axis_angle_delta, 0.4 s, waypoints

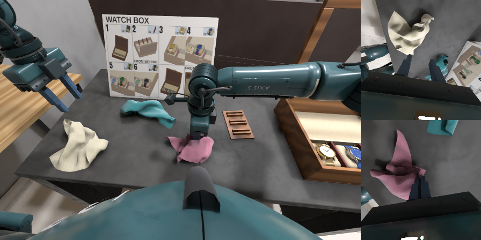R 402 -16 21, 1 -1 -100, 100 1 1, 4. L 388 338 151, 0 -14 -99, 99 -13 2, 44. Base. Head 6 49. Camera 107 8 428, 66 7 -75, 10 -100 0

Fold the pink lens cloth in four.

right position: 0.5 0.1 -0.3; rotation: 0.26 -0.96 -0.09 0.1; gripper: 0.6
left position: 0.0 0.0 0.0
base: 0.0 0.0 0.0
head: 0.1 0.0
